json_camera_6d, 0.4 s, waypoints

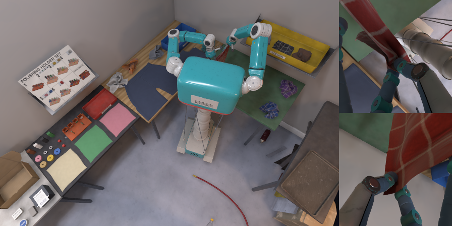R 520 -605 1632, 8 -5 100, -76 -65 3, 0, tips 0 -6 125, 75 0 122, 0 5 128, -75 0 122. L 350 -426 1556, 26 53 81, 83 31 -46, 0, tips 0 7 125, 75 0 122, 0 -1 126, -83 0 119. Base. Camera 2350, -8 -45 -89
{"right": {"position": [0.520, -0.605, 1.632], "rotation": [-0.650, 0.754, 0.095, -0.755, -0.655, 0.029], "gripper": 0.000, "thumb": [0.000, -0.006, 0.125], "index": [0.075, 0.000, 0.122], "middle": [0.000, 0.005, 0.128], "ring": [-0.075, 0.000, 0.122]}, "left": {"position": [0.350, -0.426, 1.556], "rotation": [0.498, -0.791, 0.355, 0.828, 0.313, -0.464], "gripper": 0.000, "thumb": [0.000, 0.007, 0.125], "index": [0.075, 0.000, 0.122], "middle": [0.000, -0.001, 0.126], "ring": [-0.083, 0.000, 0.119]}, "base": [0.000, 0.000, 0.000]}

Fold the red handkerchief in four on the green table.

{"right": {"position": [0.534, -0.585, 1.646], "rotation": [-0.647, 0.757, 0.094, -0.758, -0.652, 0.027], "gripper": 0.000, "thumb": [0.000, 0.010, 0.116], "index": [0.076, 0.000, 0.122], "middle": [0.000, -0.020, 0.113], "ring": [-0.076, 0.000, 0.121]}, "left": {"position": [0.365, -0.405, 1.571], "rotation": [0.451, -0.793, 0.411, 0.839, 0.219, -0.498], "gripper": 0.000, "thumb": [0.000, -0.010, 0.115], "index": [0.075, 0.000, 0.122], "middle": [0.000, 0.021, 0.113], "ring": [-0.085, 0.000, 0.117]}, "base": [0.000, 0.000, 0.000]}
